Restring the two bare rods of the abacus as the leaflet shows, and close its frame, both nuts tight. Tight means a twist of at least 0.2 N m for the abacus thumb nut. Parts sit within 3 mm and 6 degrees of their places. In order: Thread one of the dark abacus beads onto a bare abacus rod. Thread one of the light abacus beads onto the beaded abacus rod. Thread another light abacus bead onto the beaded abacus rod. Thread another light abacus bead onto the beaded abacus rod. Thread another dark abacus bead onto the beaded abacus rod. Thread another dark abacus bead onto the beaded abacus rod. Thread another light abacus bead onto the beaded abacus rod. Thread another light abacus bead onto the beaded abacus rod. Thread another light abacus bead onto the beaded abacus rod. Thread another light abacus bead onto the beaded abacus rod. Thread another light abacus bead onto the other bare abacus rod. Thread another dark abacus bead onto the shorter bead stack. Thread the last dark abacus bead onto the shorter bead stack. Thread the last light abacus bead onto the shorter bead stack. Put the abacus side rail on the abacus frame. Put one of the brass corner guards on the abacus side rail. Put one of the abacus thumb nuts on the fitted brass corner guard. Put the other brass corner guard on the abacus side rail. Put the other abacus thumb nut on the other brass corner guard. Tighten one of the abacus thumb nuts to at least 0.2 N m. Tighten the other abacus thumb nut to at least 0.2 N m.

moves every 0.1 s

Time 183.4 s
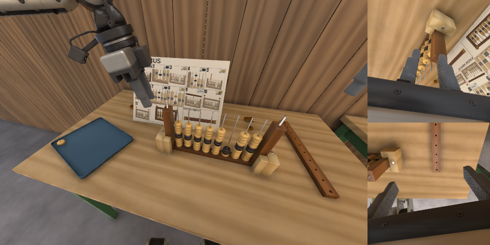C541 R604531309500600500600500498110e624508247 L474545321525597501499499600030e402497283 E501541

L449518505500496501500
L449519505500496500500
L450519504500496500500e472518477
L450519504499496501500
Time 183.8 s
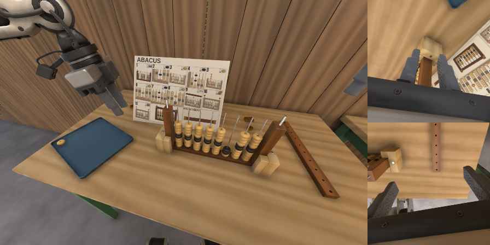C541 R604531309500600500600500498110e624508247 L452553323525597502493499600030e388506274 E501541

L450519505500496501500
L450520505500496500500
L450519505500496500500
L449519505500496501500
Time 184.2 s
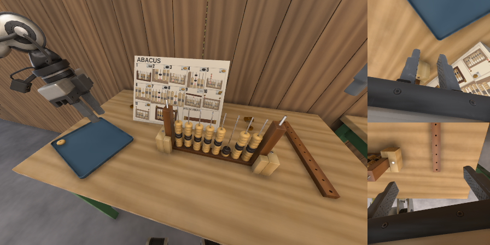C541 R604531309500600500600500498110e624508247 L431561326525597503488500599030e379515264 E501541

L449519505500496501500e488513480
L450519504500496500500e490511481
L450518505500496500500
L450519505500496501500
